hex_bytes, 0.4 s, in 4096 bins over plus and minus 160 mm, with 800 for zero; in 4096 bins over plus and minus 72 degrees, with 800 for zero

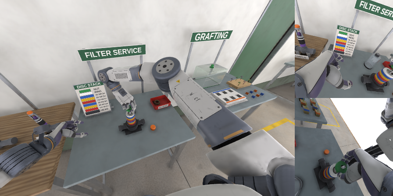R -112 436 414, 0 100 0, 82 0 -57, 34, tips 16 23 124, 24 72 125, 6 71 125, -10 43 56, -22 42 51. L -338 456 288, 59 64 49, 63 1 -77, 49, tips 15 -3 124, 15 -90 126, 6 -43 74, -10 -40 66, -21 -39 60. Base. Camera 649, 0 65 76, 100 0 0

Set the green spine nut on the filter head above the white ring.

8017FF916800800800CCE8008008008008008008008008008008008008008008008008008008008008007EC800800800800800800800800800800800800800800800800800800
